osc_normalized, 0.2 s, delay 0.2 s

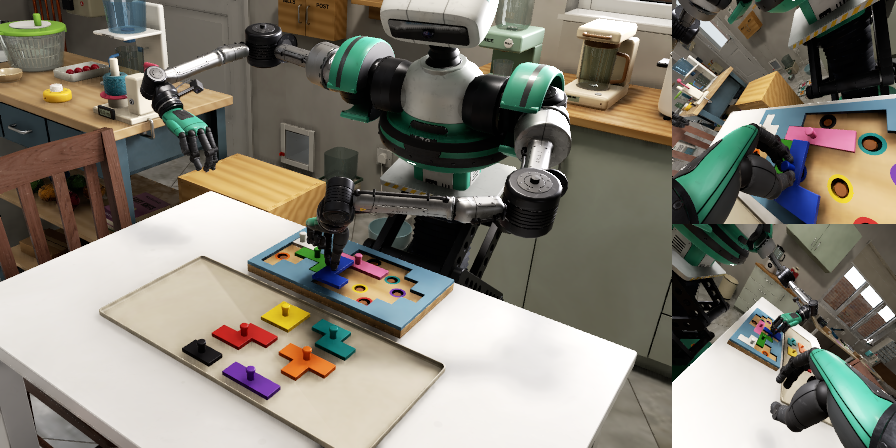R 384 -427 163, 5 27 -96, 18 95 27, 26, tips 15 26 124, 23 67 125, 7 67 125, -9 40 66, -21 39 59. L 420 -47 58, -1 -4 -100, 75 66 -4, 6, tips 16 -36 124, 24 -59 125, 6 -56 125, -10 -41 63, -21 -40 57. Base. Camera 1394 571 737, -75 -47 -46, -55 84 3

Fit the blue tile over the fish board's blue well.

[0.000, 0.000, 0.000, 0.000, 0.000, 0.000, 0.45, 0.000, 0.000, 0.000, 0.000, 0.000, 0.000, 0.000, 0.000, 0.000, 0.000, 0.000, 0.000, 0.000, 0.000, 0.000, -0.001, -0.004, -0.025, 0.000, 0.000, 0.000, 1.00, 0.000, 0.000, 0.000, 0.000, 0.000, 0.000, 0.000, 0.000, 0.000, 0.000, 0.000, 0.000, 0.000, 0.000, 0.000, 0.000, 0.000, 0.000]
